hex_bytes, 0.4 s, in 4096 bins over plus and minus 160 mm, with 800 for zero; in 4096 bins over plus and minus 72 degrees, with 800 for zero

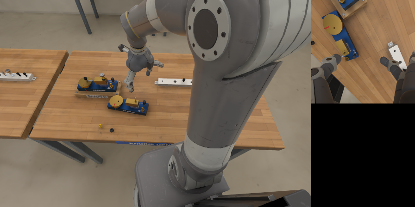R -70 551 485, -3 100 5, 61 -2 79, 98, tips 0 -68 176, 30 119 162, 0 54 178, -30 125 157. Base. Camera 720, 0 85 53, 100 0 0

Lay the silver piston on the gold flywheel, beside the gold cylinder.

7F3A847B38007FA9D291A80088C802800800800800731722800800800800800800
